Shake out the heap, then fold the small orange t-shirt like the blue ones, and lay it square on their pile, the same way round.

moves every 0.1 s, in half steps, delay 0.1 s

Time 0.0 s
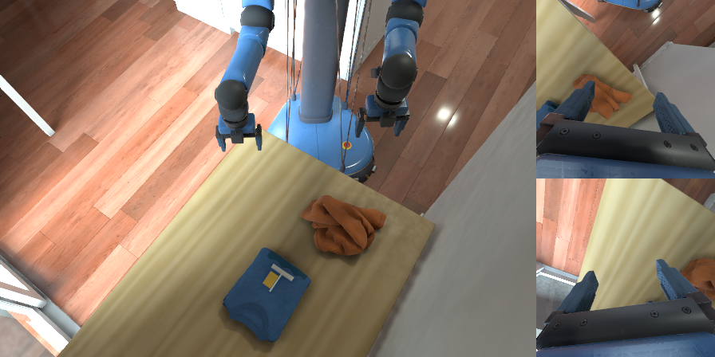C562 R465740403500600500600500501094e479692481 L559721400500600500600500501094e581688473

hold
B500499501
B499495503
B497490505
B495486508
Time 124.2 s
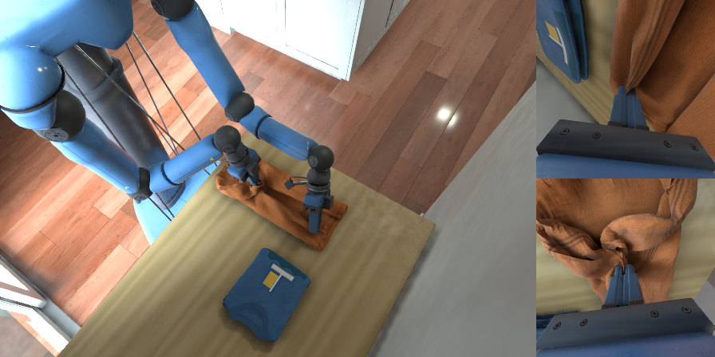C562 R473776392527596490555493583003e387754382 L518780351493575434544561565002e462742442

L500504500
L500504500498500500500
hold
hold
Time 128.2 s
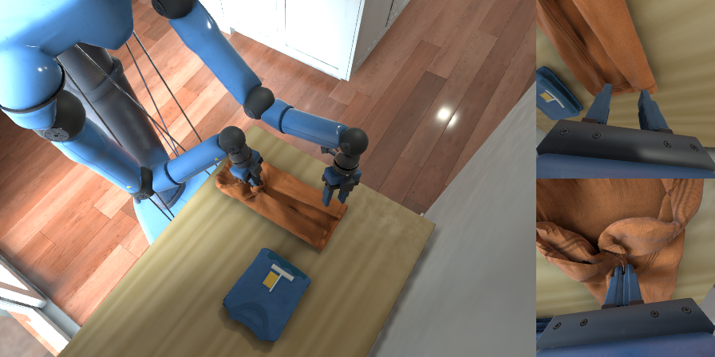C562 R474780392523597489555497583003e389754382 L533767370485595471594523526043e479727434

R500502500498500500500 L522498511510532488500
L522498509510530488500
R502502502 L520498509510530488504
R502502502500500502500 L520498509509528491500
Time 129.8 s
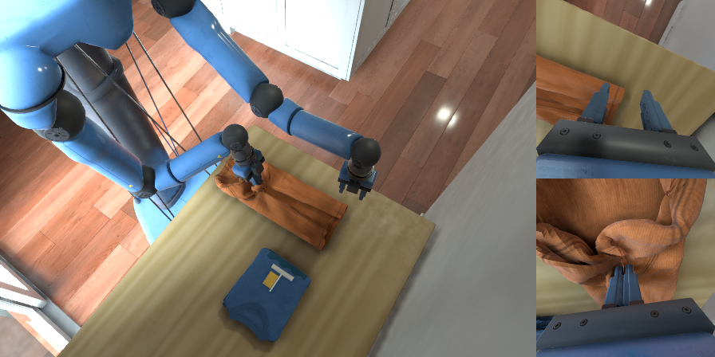C562 R475781393521597486555500583003e390753383 L547767377500600500592500460050e485716426

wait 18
R500502500500500500515
hold
R500500500
hold
hold
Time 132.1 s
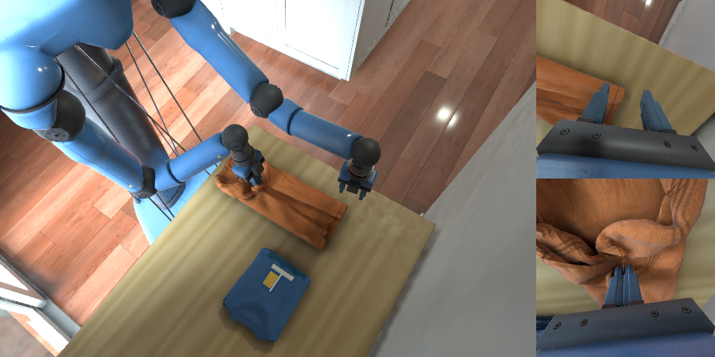C562 R475781393521597486555500583015e390753383 L547767377500600500592500460050e485716426

hold
R500500500
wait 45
R500490500500500498500
R498478500497498496500 L500498500500502500500
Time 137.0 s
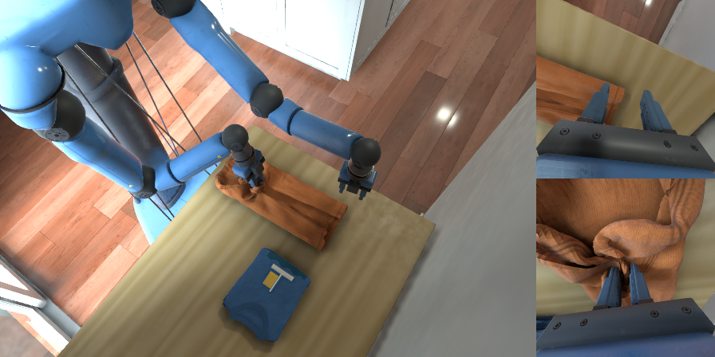C562 R475781393522597486555500583018e390753383 L547767377500600500592500460050e485716426

R498468502495498495500
R498464502495498493503
R498464502497496492500
R498466500497496494505 L498500500500502500500
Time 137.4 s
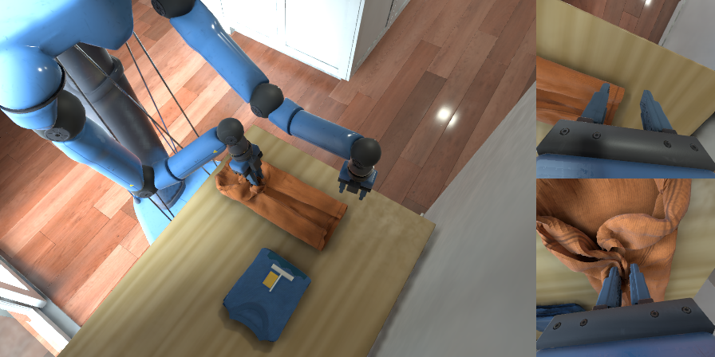C562 R474773393527595483553500585021e390753384 L547766377500600500591500460050e485716426

R502468498497496496500
R505472495498492498510
R512474488500486500500 L500500498500502500500
R519472481502478502507
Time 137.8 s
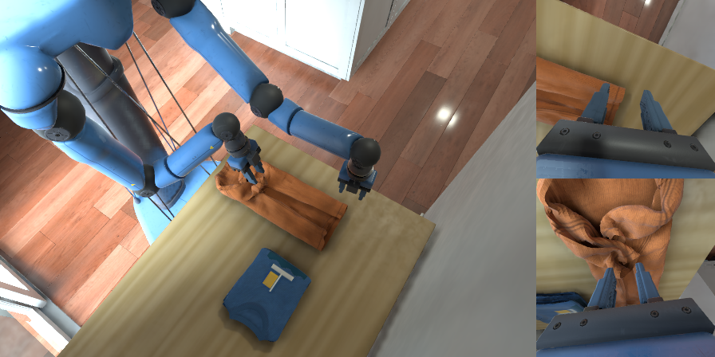C562 R475767393530594483549500587033e391753384 L547767377500600500591500458050e484716426

R524476474503474504500
R526482472501472506500 L500498500500502500500
R526486472499472506500
R528492469499472506504 L500500500
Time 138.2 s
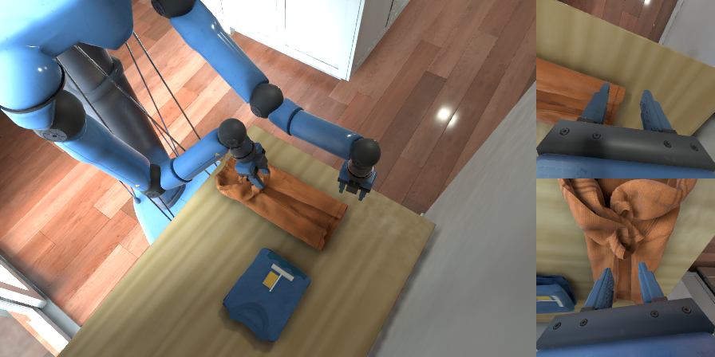C562 R481762387529595491530500595040e397752383 L547766376500600500590500457050e484716426

R531496467499472506500 L498500498500502500500
R533498466499470504500
R533500464499470504500 L498500498500502500500
R534500460497468507504 L500500500500502500500
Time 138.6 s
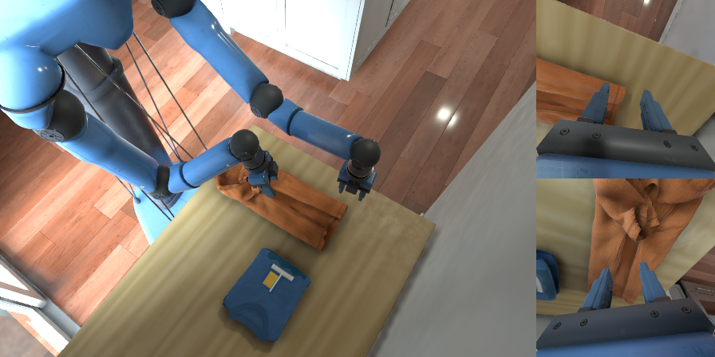C562 R488762379526596496508502600044e405749380 L546767376500600500590500456050e484716426

R536500460497468509500 L500498500500502500500
R538502460497466509500 L500498500500502500500
R538502458497466509500 L498500498500502500500
R536502456495466509500 L498500498500504500500
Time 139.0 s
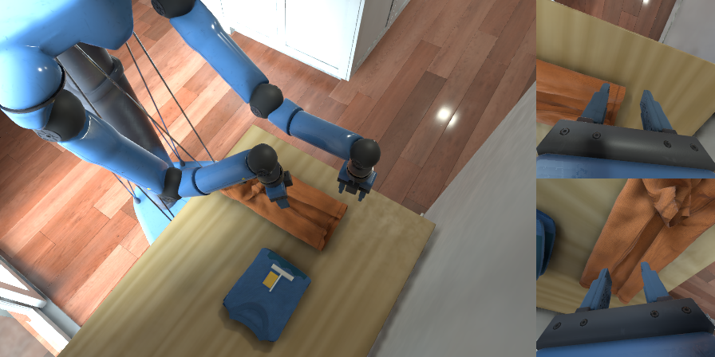C562 R497762369519598501479504598048e417744375 L546767376500600500589500454050e484716426

R536504458495466509500 L497500496
R538506458497466507503 L495500497500502500503
R538506458497468507500 L495500495500504500500
R536508460497468507504 L495500493500504500500
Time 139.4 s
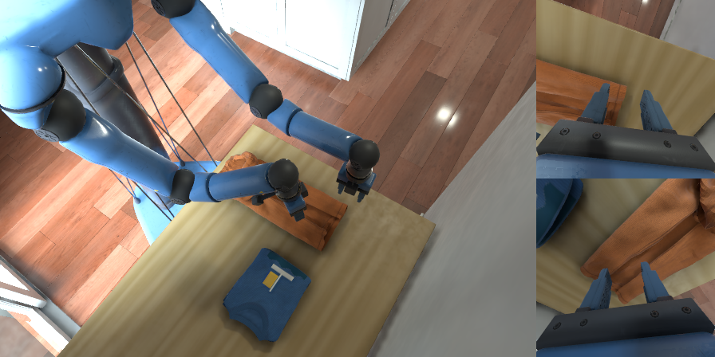C562 R505763361513599502457504590048e424739371 L546767375500600500588500453050e484716425

R536508458497470507500 L495500491500504500500
R534506460497470507505 L493500491500506500500
R533506463497472507500 L493500491
R529506465497474507500 L493502491500504500500
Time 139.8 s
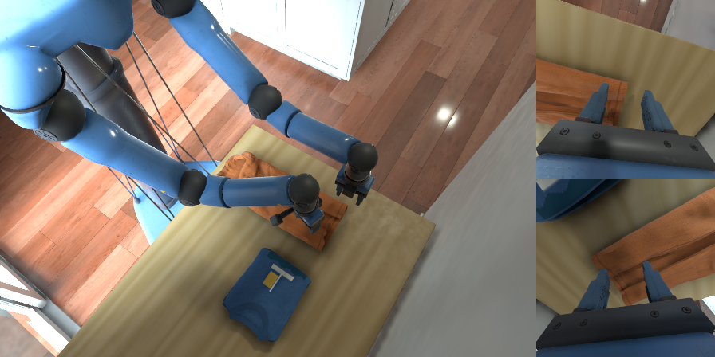C562 R513765352507600503436502577053e433732366 L544767373500600500586500449053e484715424

R527506467497474505500 L493502491500504500500
R526506470497476505500 L493500491500504500500
R524506474497480505500 L495500493500504500500
R521504477496482503500 L495500493500504500500
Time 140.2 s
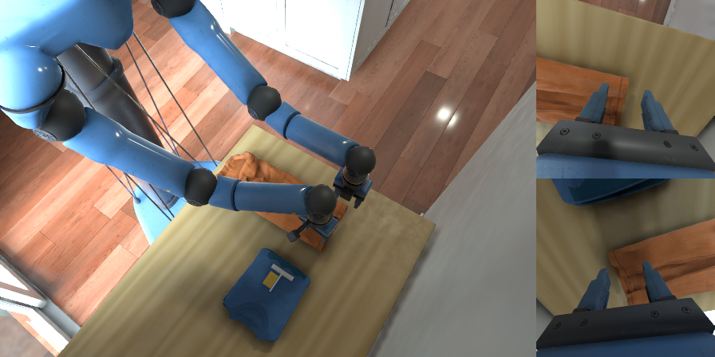C562 R519767345502600501423500563053e441723363 L543767371500600500585500447053e483715423

R517502479498486502500 L495500495
R514502486498490502500 L495500497500502500500
R509500493500494500500 L498500498
hold
